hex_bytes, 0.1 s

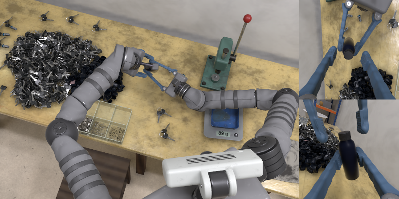R 41 1385 804, -78 3 63, 53 -50 68, 28. L 22 1330 776, 34 86 38, -38 49 -79, 60. Camera 2303, 3 90 43, 100 -3 0

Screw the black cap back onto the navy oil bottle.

81E7F38157FC80E86AFF77DE8297A280987A7BB843
